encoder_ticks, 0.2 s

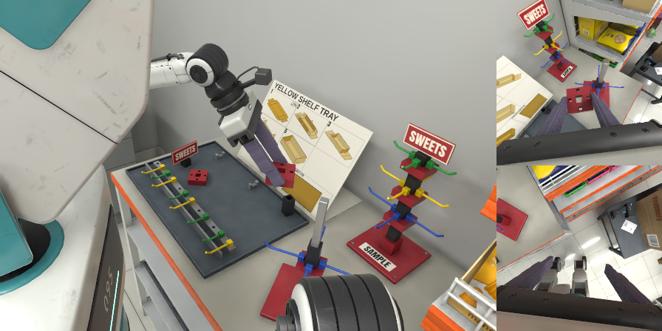R joints 103 40 -78 123 -71 101 -84, 334 -133 276, 0 0 -100, -17 -98 0, 128. L joints 98 94 -74 128 94 -75 18, 425 348 304, 54 -19 -82, -33 -95 0, 58. Torso joints 386. Base. Camera 239 -263 763, 16 80 -58, 99 -17 4
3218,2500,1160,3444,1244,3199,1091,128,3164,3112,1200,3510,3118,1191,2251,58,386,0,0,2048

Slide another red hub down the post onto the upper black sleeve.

3217,2501,1160,3444,1244,3199,1090,128,3177,2974,1236,3456,3137,1148,2267,48,386,0,0,2048
